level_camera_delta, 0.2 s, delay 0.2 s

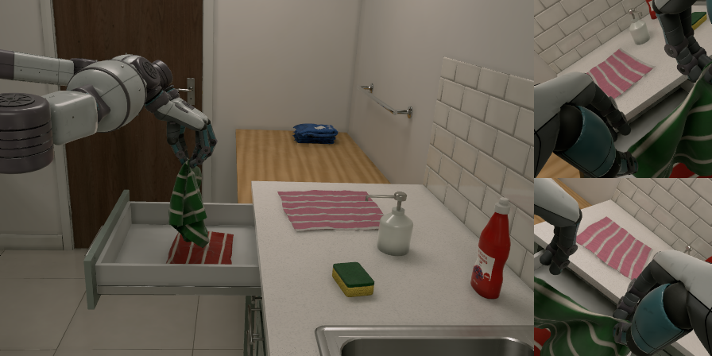R -193 411 1288, 3 100 1, 98 -3 20, 0, tips 22 49 151, 29 69 154, 6 69 153. L -200 439 1437, 4 99 -11, -99 5 10, 32, tips 21 -35 155, 30 -87 158, 5 -88 157. Base. Camera 1503, 2 33 94, 100 -5 0

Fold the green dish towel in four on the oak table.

R499490503499500500501t501506498i500494498m500499499 L499513497479500499583t500544497i500461497m501462497 B500500500
